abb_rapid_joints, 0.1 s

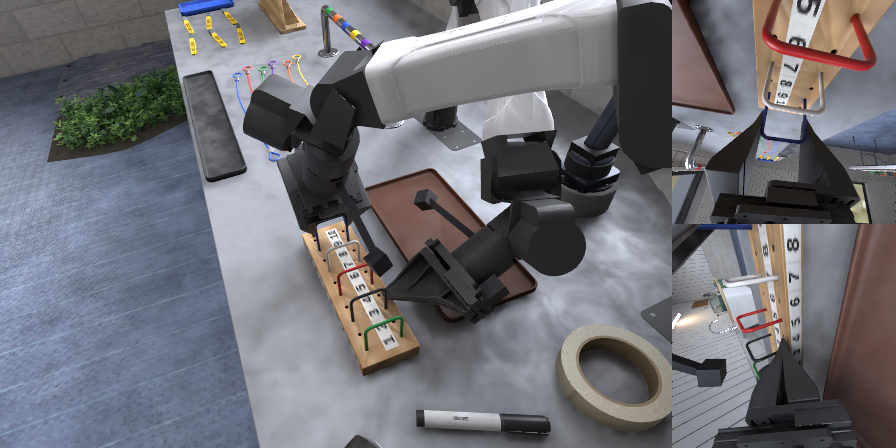R joints 69 36 104 7 144 -44, 362 49 878, 87 1 -49, -49 -9 -87, 0. L joints 44 39 69 50 67 -44, 394 -74 904, -2 -52 -85, 100 -5 0, 49. Camera 523 352 1340, -22 -68 -70, -92 39 -9
T_ROB_R: MoveAbsJ [68.8,35.9,103.8,7.2,143.9,-43.8], vmax, fine, tool0;
T_ROB_R: g_MoveTo 0.0;
T_ROB_L: MoveAbsJ [43.9,39.3,68.7,50.1,67.2,-44.4], vmax, fine, tool0;
T_ROB_L: g_MoveTo 48.6;

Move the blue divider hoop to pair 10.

T_ROB_L: MoveAbsJ [44.3,39.7,63.8,54.3,67.3,-44.0], vmax, fine, tool0;
T_ROB_L: g_MoveTo 38.6;
